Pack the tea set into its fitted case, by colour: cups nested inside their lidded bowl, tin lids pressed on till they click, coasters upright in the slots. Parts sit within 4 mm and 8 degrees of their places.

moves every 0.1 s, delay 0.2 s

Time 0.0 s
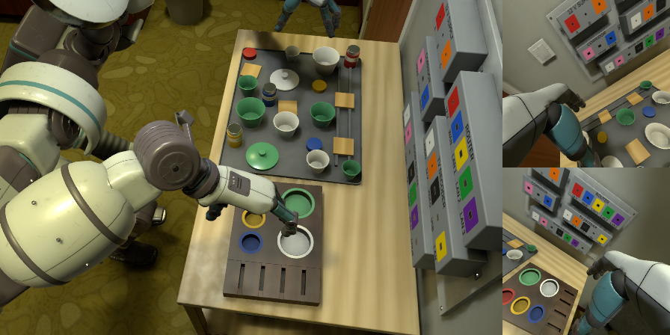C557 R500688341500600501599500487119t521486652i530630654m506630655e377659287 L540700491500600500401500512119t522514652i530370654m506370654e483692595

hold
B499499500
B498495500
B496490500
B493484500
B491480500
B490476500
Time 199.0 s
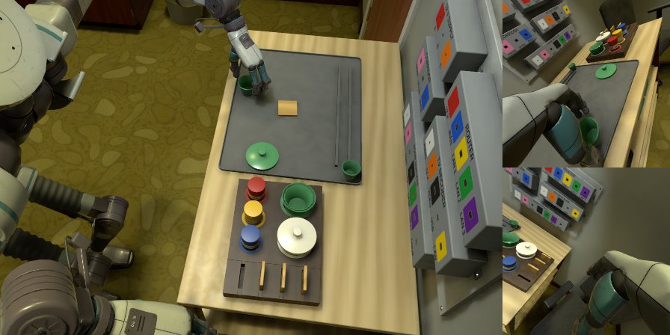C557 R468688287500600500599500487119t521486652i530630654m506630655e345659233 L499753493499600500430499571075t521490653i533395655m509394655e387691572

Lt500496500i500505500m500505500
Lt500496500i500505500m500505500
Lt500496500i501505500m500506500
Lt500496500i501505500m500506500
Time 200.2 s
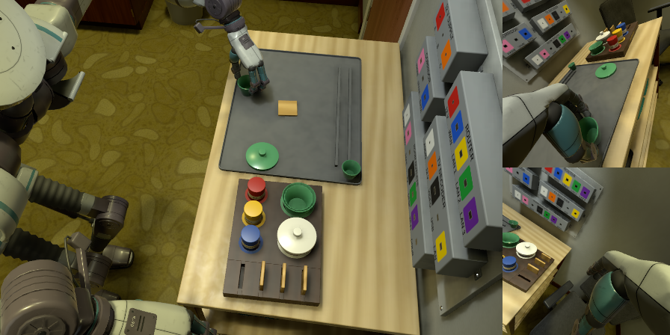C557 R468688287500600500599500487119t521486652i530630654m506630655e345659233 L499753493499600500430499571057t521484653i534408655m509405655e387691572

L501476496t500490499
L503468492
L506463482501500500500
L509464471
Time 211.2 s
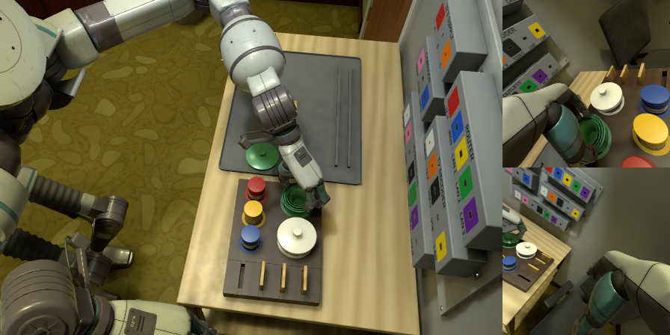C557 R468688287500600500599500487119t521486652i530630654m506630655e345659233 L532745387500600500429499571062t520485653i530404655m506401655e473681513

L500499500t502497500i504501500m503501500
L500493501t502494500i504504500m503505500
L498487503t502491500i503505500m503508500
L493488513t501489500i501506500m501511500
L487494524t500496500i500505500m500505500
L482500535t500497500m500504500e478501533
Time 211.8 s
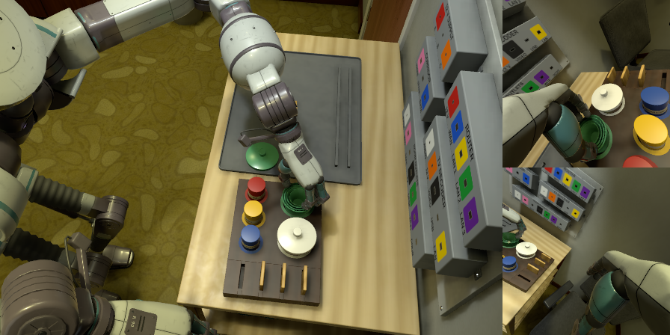C557 R468688287500600500599500487119t521486652i530630654m506630655e345659233 L532743387500600500429499571056t521481653i534406655m508404655e473680513

L479503540t500497500e473500537
L478505542t499500500i500502500e470503538
L477507542t500496499i500503499m500503499e467506539
L477511543t500499500i500501500m500501500e465508538
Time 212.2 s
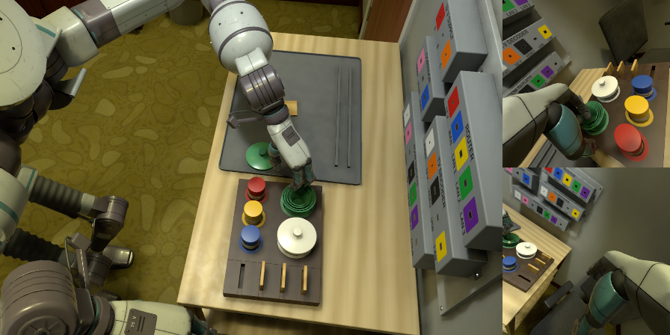C557 R468688288500600501599500487119t521486652i530630654m506630655e345659233 L524741401500600500429500571041t522474653i534412655m509412655e464680527

L479511541t500498500i500499500e466507533
L481513537e467508530
L484515530e473507522
L490516518
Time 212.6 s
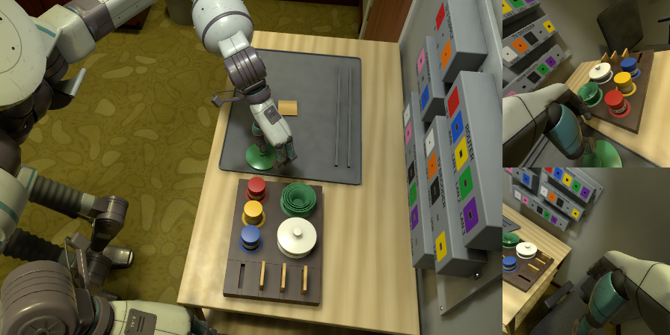C557 R468688287500600501599500487119t521486652i530630654m506630655e345659233 L516744417500600500429500571037t522472653i534414655m509414654e449683543

L495515508
L499509502
hold
hold
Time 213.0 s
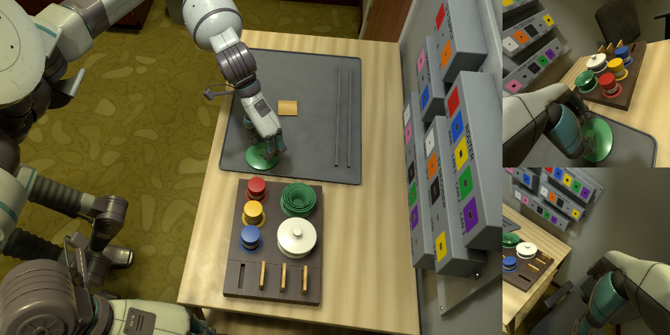C557 R468688288500600501599500487119t521486652i530630654m506630655e345659233 L510752429500600500429500571038t521471653i534413655m509413655e441686550

L500500500
L500501500t500499500i500502500m500502500
L501506500t500496500i500506500m500505500
L502512500499500500500m500505500
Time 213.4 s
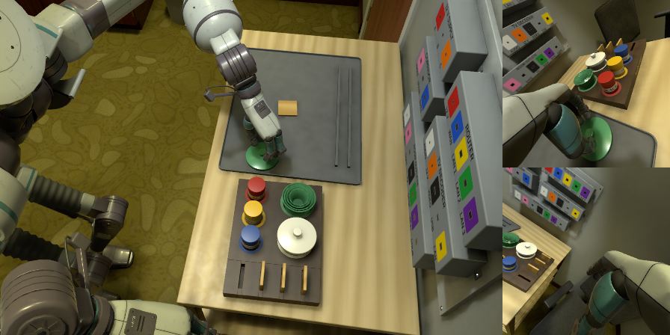C557 R468688287500600500599500487119t521486652i530630654m506630655e345659233 L510752429500600501429499571038t521471653i534413655m509413655e441687550

L501513500t500496500i500506500m500505500
L500510500t500496500i500506500m500505500
L500505500i500506500m500505500
Lt500497500i500506500m500505500
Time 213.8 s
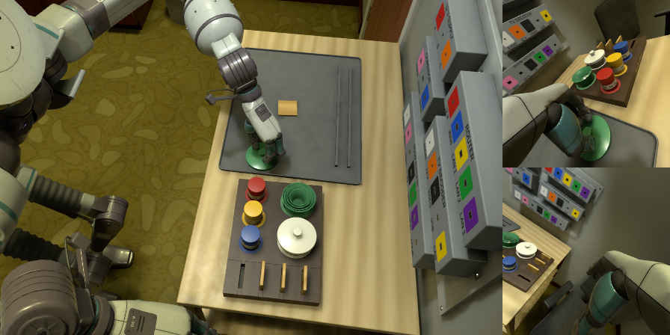C557 R468688287500600500599500487119t521486652i530630654m506630655e345659233 L510756429499600500429500571029t522467653i534419655m509418655e441688550

Lt500496500i500506500m500505500
Li500506500m500505500
Lt500496500i500506500m500505500
Lt500501500i500507500m500501500
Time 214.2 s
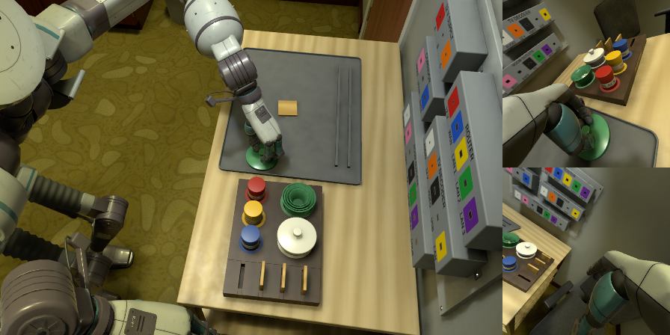C557 R468688287500600500599500487119t521486652i530630654m506630655e345659233 L510758429500600500429500571018t522464653i534426655m509424655e441689550

Li500507499
Lt500495499i499502499m500503499
Lt500489498i499501499m500505498
Li499500499
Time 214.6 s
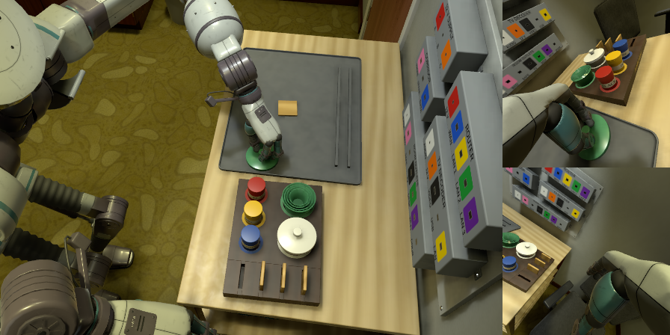C557 R468688287500600500599500487119t521486652i530630654m506630655e345659233 L510758429500600500429500571014t522464653i534433655m509426655e441689550

Lt500490498i499503499m500506498
hold
hold
L500494500
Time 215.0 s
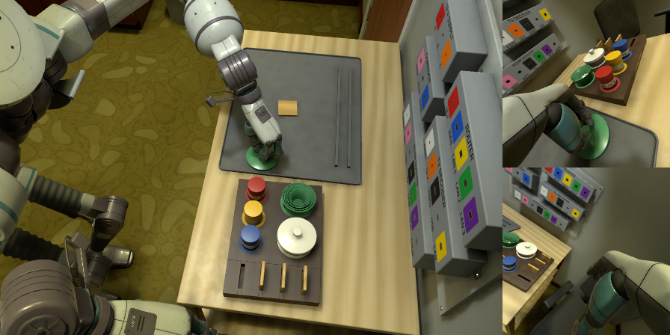C557 R468688287500600500599500487119t521486652i530630654m506630655e345659233 L510758429500600500429500571011t522461653i534432655m509427655e441689550

L500486499
L503475495e504489497
L506468490e508485494
L512467478e519485485
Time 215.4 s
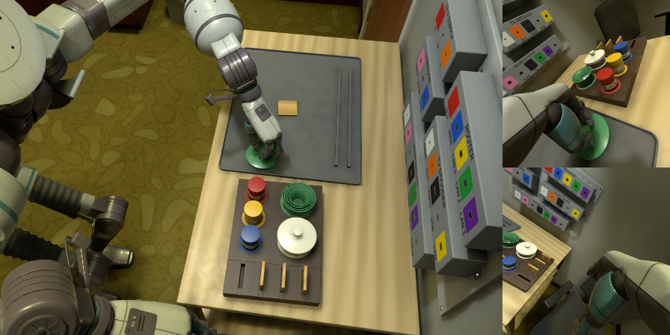C557 R468688288500600500599500487119t521486652i530630654m506630655e345659233 L510755428500600500429500571011t522461653i533433655m510427655e441688550

L518472468t500489497m499507497e530487474
L522480459t500488497m499508497e536488467
L525486455t501487496i499504498e537489463
L525491453e537492459
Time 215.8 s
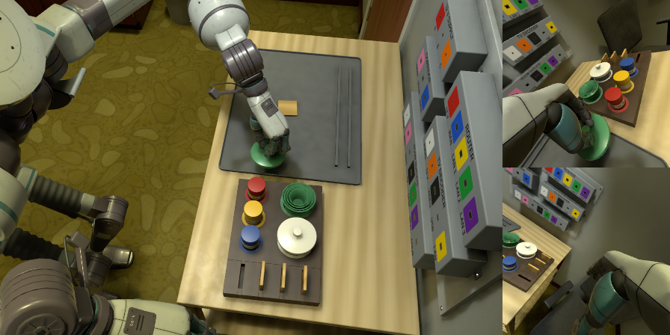C557 R468688288500600500599500487119t521486652i530630654m506630655e345659233 L515741420500600500429500571011t522461653i533433655m509427655e449682543

L525494454m499508496e534496459
L524497456t500488497e530496460
L521499461e525497463
L514504473e516500475
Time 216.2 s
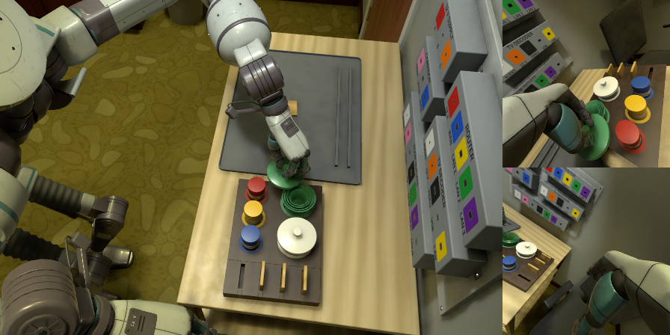C557 R468688287499600500599501487119t521486652i530630654m506630655e345659233 L524737402499600500429499571010t522461653i533433654m509427655e465678525

L508507486
L503506496
Lt499490497i500503499m500507497
L500500500t499492498i500502500
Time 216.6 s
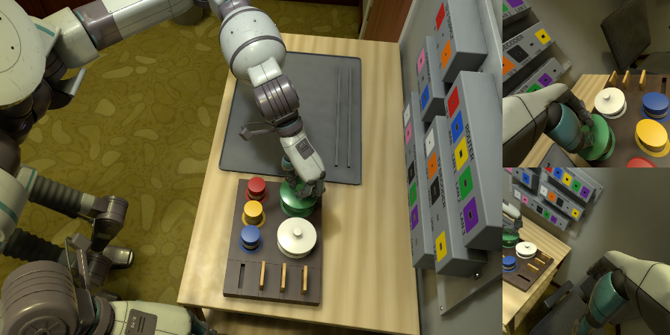C557 R468688287500600500599500487119t521486652i530630654m506630655e345658233 L532738387499600500429499571010t522460653i533433654m508427655e473678513

hold
Lm500506497
hold
L500501501499500500500
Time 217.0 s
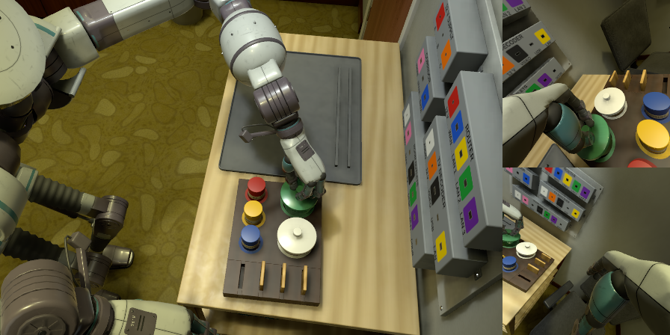C557 R468688288500600500599500487119t521486652i530630654m506630655e345659233 L532739386500600500429500571010t522461653i534433655m509427655e473678513

L500503501498501499500
L500504501498501499500
L499505501499500500500
L500506500
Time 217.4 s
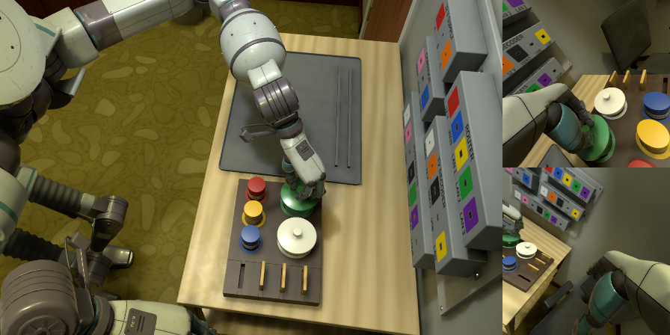C557 R468688287500600501599500487119t521486652i530630654m506630655e345659233 L533739386500600498430501571010t522461653i534433655m509427655e472679514

L500506500
L500505500
L500504500
hold
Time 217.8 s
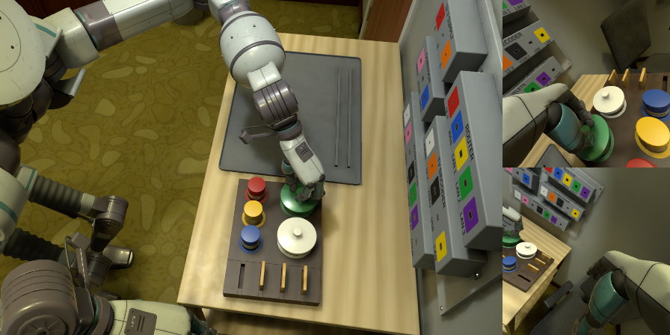C557 R468688287500600500599500487119t521486652i530630654m506630655e345659233 L533742387500600497430502571010t522461653i534433655m509427655e472681514

L500501500
hold
hold
hold
